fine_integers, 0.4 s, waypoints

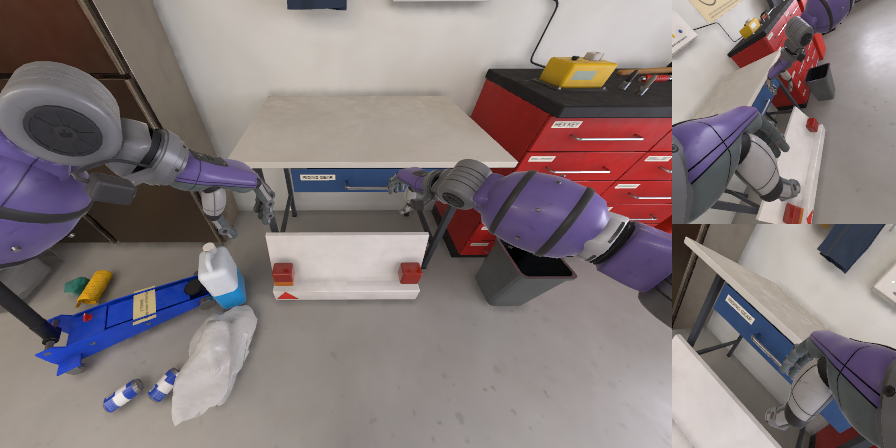R 669 -172 102, 28 7 -96, 91 30 29, 52, tips 15 14 124, 21 80 125, 4 81 125, -13 80 122. L 453 147 229, 0 0 -100, -64 77 0, 41, tips 15 -19 124, 21 -75 126, 4 -75 125, -13 -75 121. Base. Head 0 46. Camera 190 0 499, 70 0 -72, 0 -100 0
66881,-17211,10161,17181,23762,3404,5183,1515,1360,12419,2086,8027,12517,394,8059,12506,-1256,8047,12194,45301,14742,22852,10704,-29498,-29,4096,1490,-1892,12430,2106,-7472,12552,408,-7505,12541,-1281,-7525,12129,0,0,0,0,8012

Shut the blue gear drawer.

63725,-18797,13672,16299,25636,2255,5199,1521,1368,12421,2085,8030,12489,351,8090,12568,-1254,8049,12191,45314,14749,22850,10707,-29502,-42,4066,1500,-1923,12430,2103,-7478,12550,412,-7481,12536,-1278,-7530,12126,3,0,-1,14,8010
